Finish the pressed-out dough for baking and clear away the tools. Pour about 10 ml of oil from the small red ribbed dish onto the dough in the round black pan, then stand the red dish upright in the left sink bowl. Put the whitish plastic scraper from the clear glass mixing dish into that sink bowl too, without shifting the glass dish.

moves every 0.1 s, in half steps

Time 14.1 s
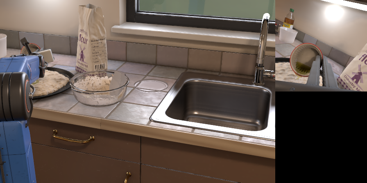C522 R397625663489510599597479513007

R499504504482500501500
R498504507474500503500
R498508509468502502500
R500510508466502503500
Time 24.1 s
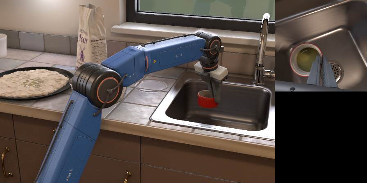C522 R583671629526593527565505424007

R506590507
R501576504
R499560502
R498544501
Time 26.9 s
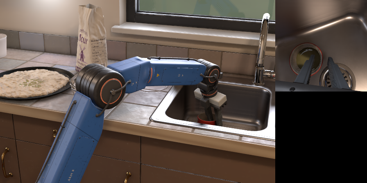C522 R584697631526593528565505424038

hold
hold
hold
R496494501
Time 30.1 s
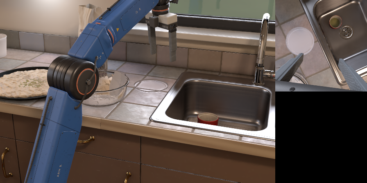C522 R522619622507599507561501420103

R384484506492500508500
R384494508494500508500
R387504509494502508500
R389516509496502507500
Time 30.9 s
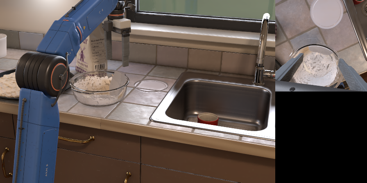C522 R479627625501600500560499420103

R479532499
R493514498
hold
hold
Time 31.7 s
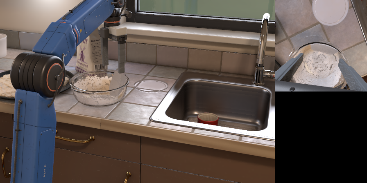C522 R476632625500600500560500420103

hold
R499498498
hold
hold
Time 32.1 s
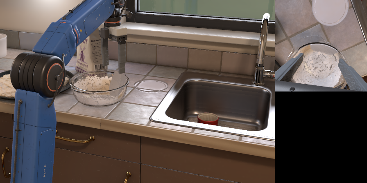C522 R477633625500600500560500420103

hold
hold
hold
hold
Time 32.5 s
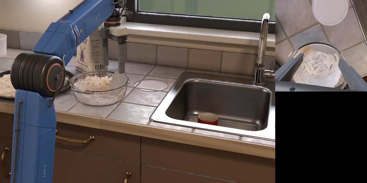C522 R477632625500600500560500420103

hold
hold
hold
hold
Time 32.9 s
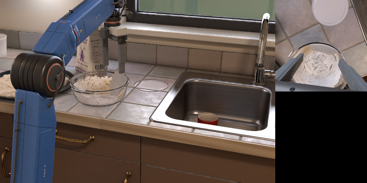C522 R477632625500600500560500420103

hold
hold
hold
hold
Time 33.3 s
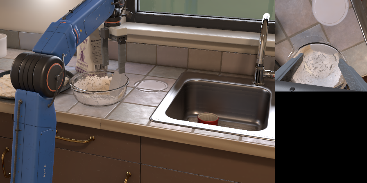C522 R477632625500600500560500420103

hold
hold
hold
hold
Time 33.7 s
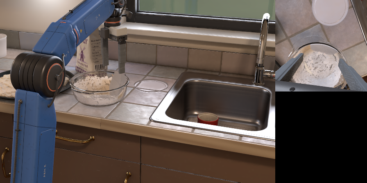C522 R477632625500600500560500420103

hold
hold
hold
hold
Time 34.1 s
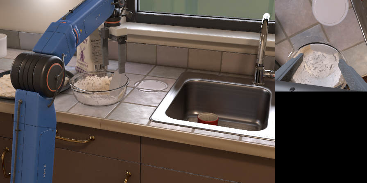C522 R477632625500600500560500420103

hold
hold
hold
hold
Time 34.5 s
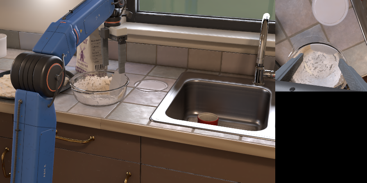C522 R477632625500600500560500420103

R497506497500504500500
R496518491500508500500
R495532489500510500500
R495542489500510500500
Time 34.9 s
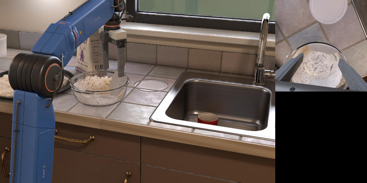C522 R476637623500600500556500417103

R497548495
R499546498
R502538501
R502528501
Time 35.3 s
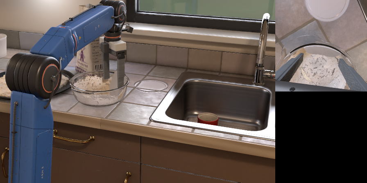C522 R477647623500600500554500416103

R502520501
R500512500
R500504500
hold
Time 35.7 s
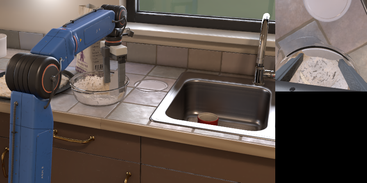C522 R477651623500600500553500415103

R498498499500500500485
hold
hold
hold
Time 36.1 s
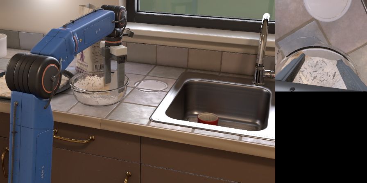C522 R477651623500600500553500415092

hold
hold
hold
hold
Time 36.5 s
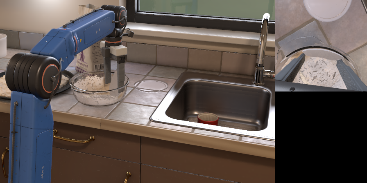C522 R477651623500600500553500415092

hold
hold
hold
hold
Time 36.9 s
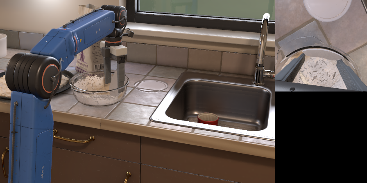C522 R477651623500600500553500415092

hold
hold
hold
hold
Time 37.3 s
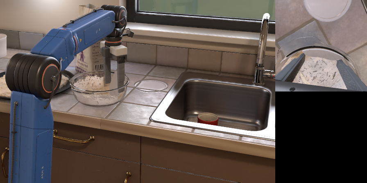C522 R477651623500600500553500415092

hold
hold
hold
hold
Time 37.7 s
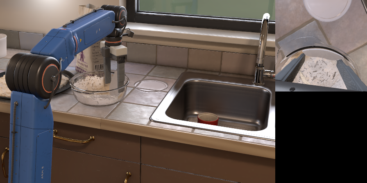C522 R477651623500600500553500415092

hold
hold
hold
hold
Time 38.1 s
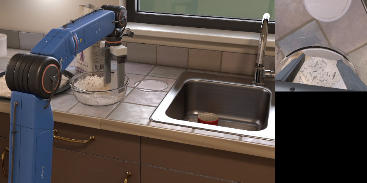C522 R477651623500600500553500415092

hold
hold
hold
hold
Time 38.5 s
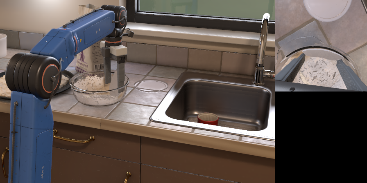C522 R477651623500600500553500415092

hold
hold
hold
hold
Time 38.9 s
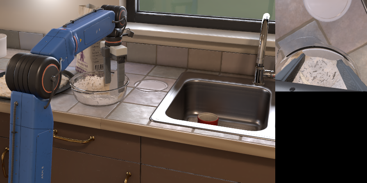C522 R477651623500600500553500415092

hold
hold
hold
hold
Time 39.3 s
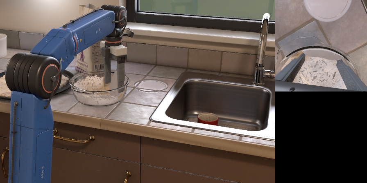C522 R477651623500600500553500415092

hold
hold
hold
hold
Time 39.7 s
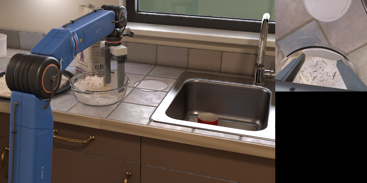C522 R477651623500600500553500415092

hold
hold
hold
hold
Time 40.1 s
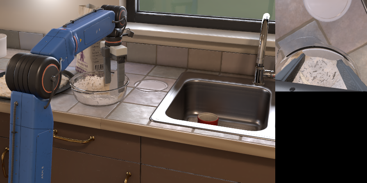C522 R477651623500600500553500415092

hold
hold
R496484499
R495472497
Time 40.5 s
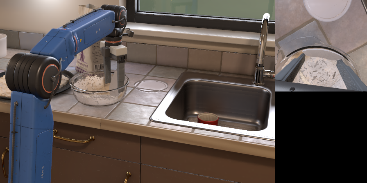C522 R477650623500600500553500415092

R493456496
R493444496
R493426496
R498412492
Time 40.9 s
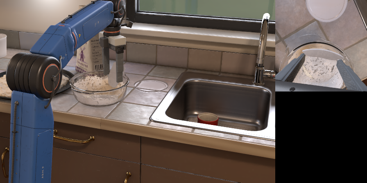C522 R476639623500600500553500416092

R515406488
R539410482
R567432472
R588458464
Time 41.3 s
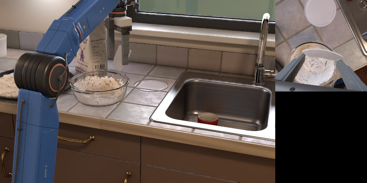C522 R484621619500600500554500416092

R597482460
R599496459
R601508461
R599514461
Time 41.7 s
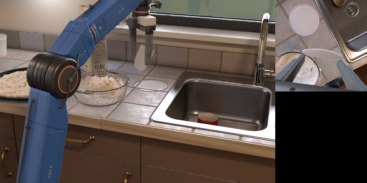C522 R506620611499600500554500416092

R598520462
R597524460
R595530461
R594534463
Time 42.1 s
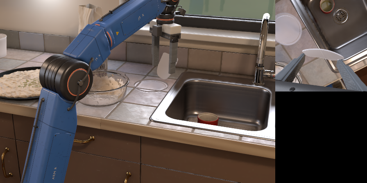C522 R525625604499600500554500416092

R590542464500500500500
R584548465499500502500
R576560468494502508500
R567568470490502511500
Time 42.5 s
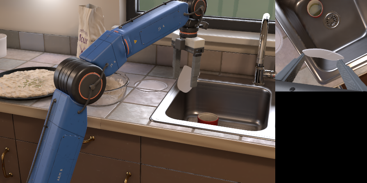C522 R546638596496600498553501415092

R555580473488502516500
R539588477488502518500
R526596483487502520500
R515598486487502522500
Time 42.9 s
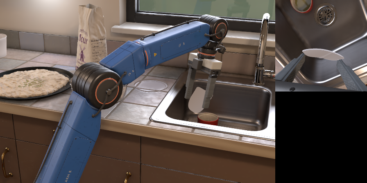C522 R555655592485598491552500415092

R506602492487500522500
R500600494489500520500
R497594495490502515500
R497586497491502513500
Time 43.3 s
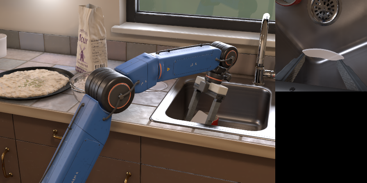C522 R557680590468593481551500414092

R497566497494500510500
R498550499498500507500
R498530499
R498524499
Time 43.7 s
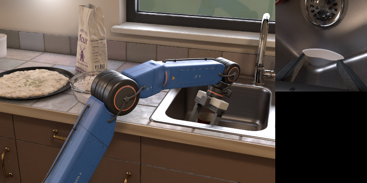C522 R557693590463590479551500414092

R498520499
R498518501
R498516501
R498514499
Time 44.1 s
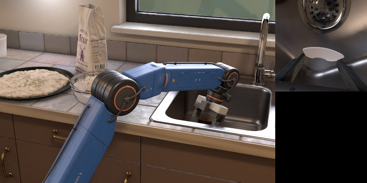C522 R557698590463591479551500414093

hold
hold
hold
hold
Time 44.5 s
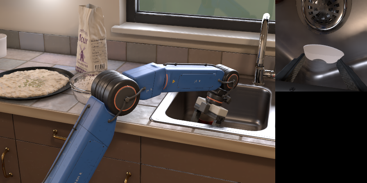C522 R557699590463591479551500414092

hold
hold
hold
hold
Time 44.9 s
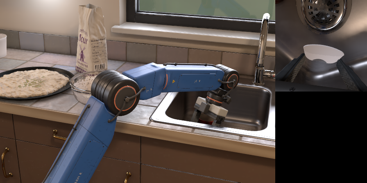C522 R557699590463591479551500414092

hold
hold
hold
R498496501500500500517
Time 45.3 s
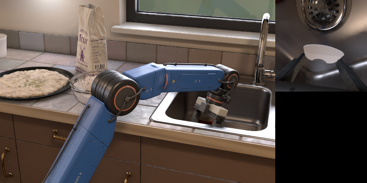C522 R557699590463591479551500414092

hold
hold
hold
hold
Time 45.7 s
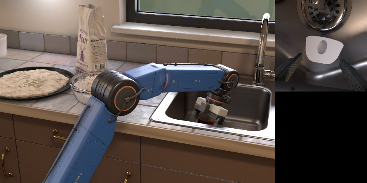C522 R557699590463591479551500414109

hold
R498490499
R498478499
R498456501501500498500
